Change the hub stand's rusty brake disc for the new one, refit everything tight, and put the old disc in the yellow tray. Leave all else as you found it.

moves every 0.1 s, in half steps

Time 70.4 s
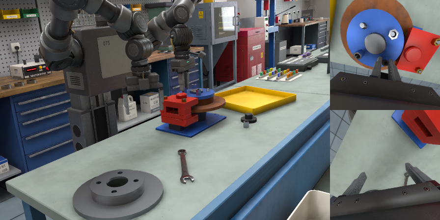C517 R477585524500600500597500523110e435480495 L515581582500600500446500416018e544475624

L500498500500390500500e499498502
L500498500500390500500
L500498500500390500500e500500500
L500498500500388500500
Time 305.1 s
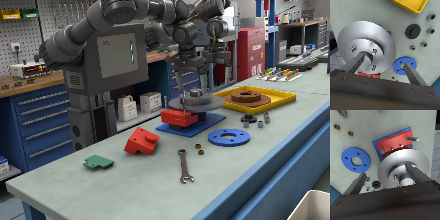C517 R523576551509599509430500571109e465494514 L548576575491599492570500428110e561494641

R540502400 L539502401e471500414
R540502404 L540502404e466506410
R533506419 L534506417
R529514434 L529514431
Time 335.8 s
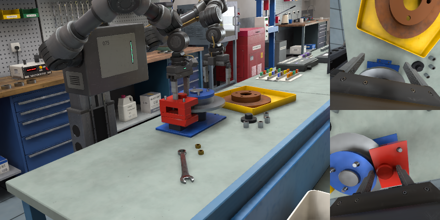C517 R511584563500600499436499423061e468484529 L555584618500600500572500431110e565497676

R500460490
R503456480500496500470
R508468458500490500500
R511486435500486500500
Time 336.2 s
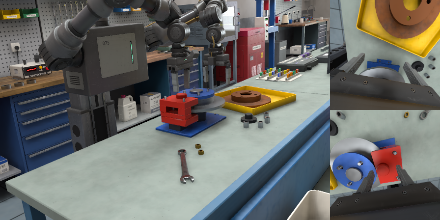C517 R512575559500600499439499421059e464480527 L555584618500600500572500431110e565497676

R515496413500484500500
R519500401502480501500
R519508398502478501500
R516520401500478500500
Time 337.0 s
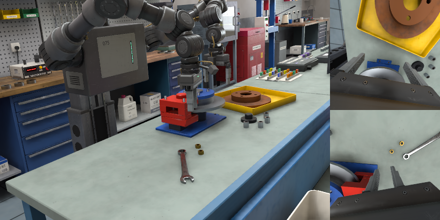C517 R519587521500600500466500406031e462491512 L555584618500600500572500431110e565497676

R508588451500480500500e515584461
R507582462498482499500e513578470
R504564478498488499500e509564479
R501542493
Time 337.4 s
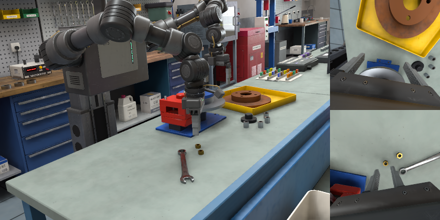C517 R521604512500600500478500402031e465507506 L555584618500600500572500431110e565497676

R500524500
R499512502
R500506500
hold
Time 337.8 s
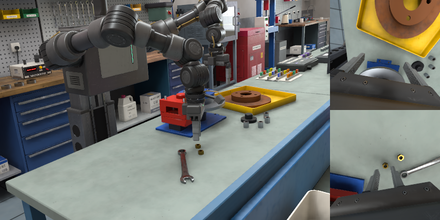C517 R521608512500600500478500402031e466510505 L555584618500600500572500431110e565497676

R500502500
hold
hold
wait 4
R501500498
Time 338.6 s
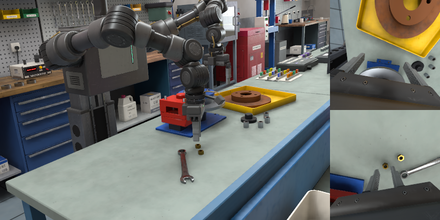C517 R521608512500600500478500402031e466510505 L555584618500600500572500431110e565497676

hold
R500500500
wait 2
R501506498
R502516497
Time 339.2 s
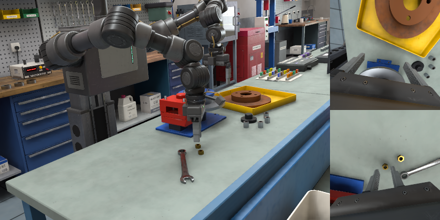C517 R522609512500600500478500402031e466511505 L555584618500600500572500431110e565497676

R501526498
R501528498
R500524500
R498520499
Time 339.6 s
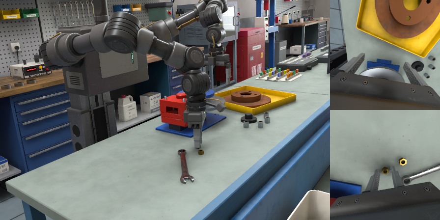C517 R522615511500600500478500402031e467515505 L555584618500600500572500431110e565497676

R498510499
R500504500
R500500500500500500477
hold
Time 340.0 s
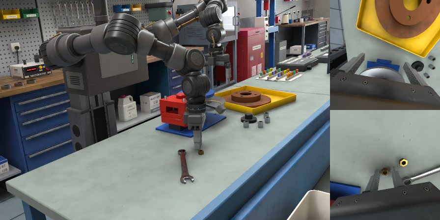C517 R522616511500600500478500402030e467516505 L555584618500600500572500431110e565497676

hold
hold
hold
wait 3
R500482500
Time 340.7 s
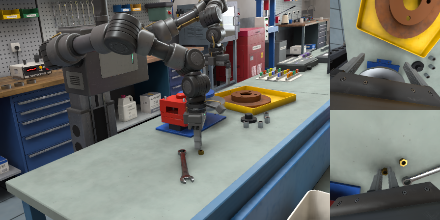C517 R522616511500600500478500402016e467516505 L555584618500600500572500431110e565497676

R499462502500498500500
R497432508500488500500
R490410515500476500500
R485398529500464500500
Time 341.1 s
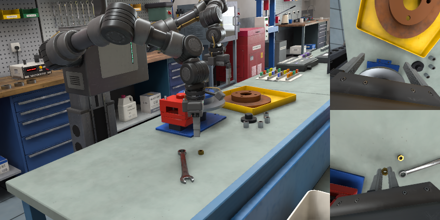C517 R521602513500600500487500401016e464506506 L555584618500600500572500431110e565497676

R477404543502458501500
R472408555502456501500
R468414564502456501500
R463426573502454501500e473430525
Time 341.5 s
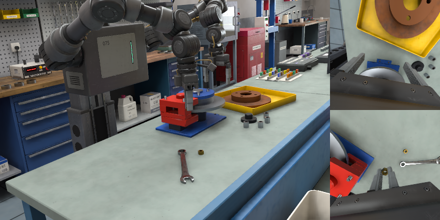C517 R515583524500600500519500402016e458489509 L555584618500600500572500431110e565497676

R457438581500454500500e473436527
R454456588500454500500e482450526
R452472594502454501500e489462527
R451482599502454501500
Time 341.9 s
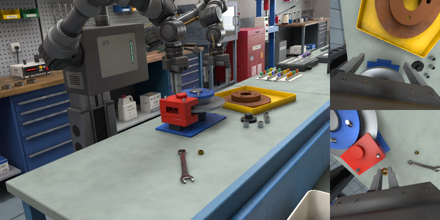C517 R505572542501600500552499414016e454477515 L555584618500600500572500431110e565497676

R452486597502458501500
R460490580502466501500
R469496562502472501500
R482510536502482501500
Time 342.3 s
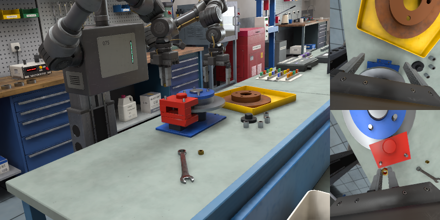C517 R496570560500600500573500431016e454473521 L555584618500600500572500431110e565497676

R492520517
R498522506
R500516500
R500512500
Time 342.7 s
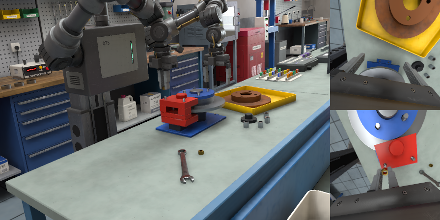C517 R495574562500600500575500433016e457475521 L555584618500600500572500431110e565497676

R499508502
hold
R498502499
R500502497
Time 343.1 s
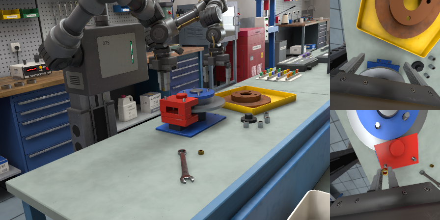C517 R495575562500600500575500433016e457476521 L555584618500600500572500431110e565497676

hold
R500500500
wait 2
R500508500
R502514501
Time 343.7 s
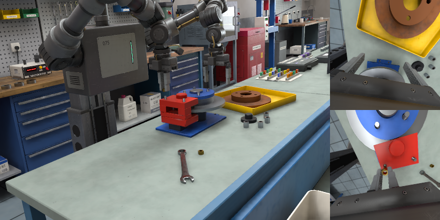C517 R495576562500600500575500433016e458477521 L555584618500600500572500431110e565497676

R502518501
R500518500
R500518500
R500516500
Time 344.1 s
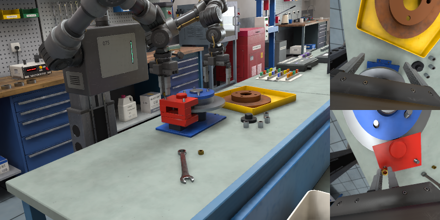C517 R496580562500600500575500433016e460479521 L555584618500600500572500431110e565497676

R500514500
R500512500e505502504
R500506500
hold
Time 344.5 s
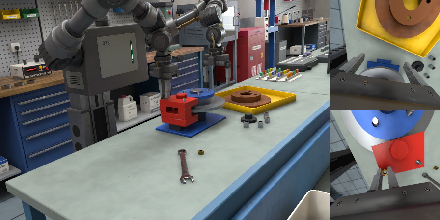C517 R495583562500600500575500433016e461480521 L555584618500600500572500431110e565497676

hold
R500500500498526499500
R500500500498556499500
R500500500500582500500
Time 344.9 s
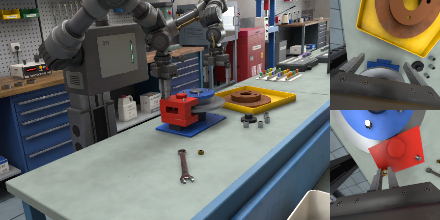C517 R495583562500600500560500420016e461481521 L555584618500600500572500431110e565497676

R500500500500600500500
R500500500500610500500e502510491
R500500500500610500500
R500500500498612499500
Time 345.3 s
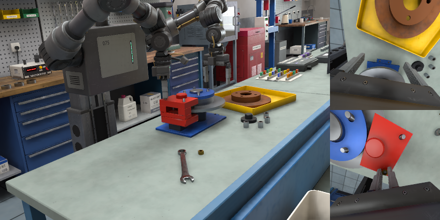C517 R496583562500600500486500401016e462484518 L555584618500600500572500431110e565497676

R500500500498610499500
R500500500500612500500e502510494
R499500502500612500500
R499500502500612500500
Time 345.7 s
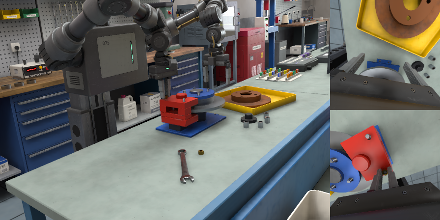C517 R495583562500600500417500444016e462486516 L555584618500600500572500431110e565497676

R499500502500612500500
R499500502500612500500e504510495
R499500502500612500500
R499500502500612500500
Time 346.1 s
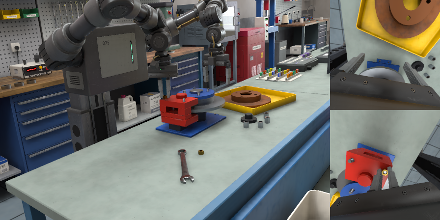C517 R495583562501600500403500523016e463489515 L555584618500600500572500431110e565497676

R500500503500612500500e504512495
R500500503500612500500
R500500503500610500500
R500500503500592500500e502508497
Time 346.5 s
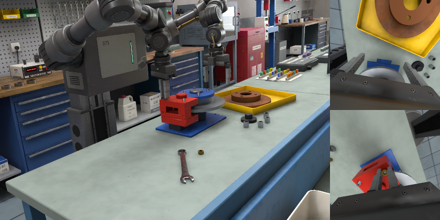C517 R495583562500600500452500588016e464492514 L555584618500600500572500431110e565497676

R500500503500570500510
R502500501500540500500
hold
hold
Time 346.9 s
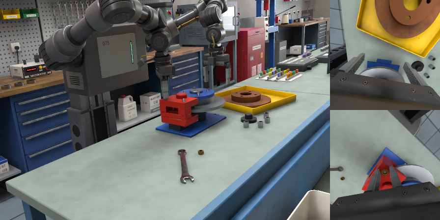C517 R495583562500600500483500599026e464493513 L555584618500600500572500431110e565497676

R499500502500494500500
R498500499500464500500
R498500499500428500500
R500500500500406500500e496486505
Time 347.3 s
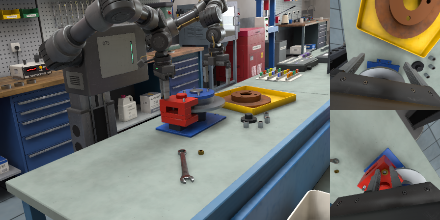C517 R495583562500600500458500591026e464493514 L555584618500600500572500431110e565497676

R500500500500394500500
R500500500500390500500
R500500500500390500500e497486508
R500500500500388500500
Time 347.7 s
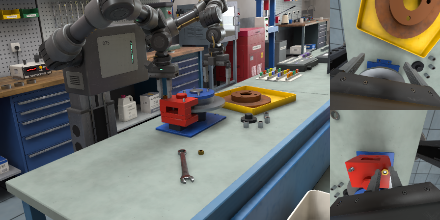C517 R496583562500600500405500532026e463490515 L555584618500600500572500431110e565497676

R498500499500388500500
R499500502502388501500
R500498500500388500500e495484509
R500498500500390500500
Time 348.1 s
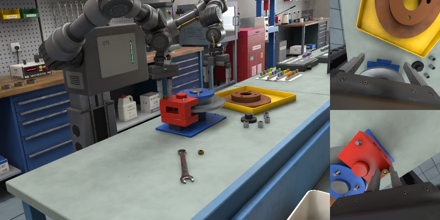C517 R495583562500600500413500451026e463487516 L555584618500600500572500431110e565497676

R500500500500388500500
R500500500500388500500e495486509
R500500500501388498500
R500498500501388498500
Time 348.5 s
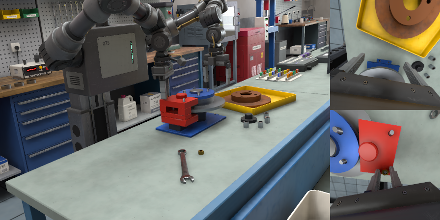C517 R496583562500600500478500402026e462484518 L555584618500600500572500431110e565497676

R498500499500390500500e497484510
R498500499500390500500
R500500500500388500500
R500500500500388500500
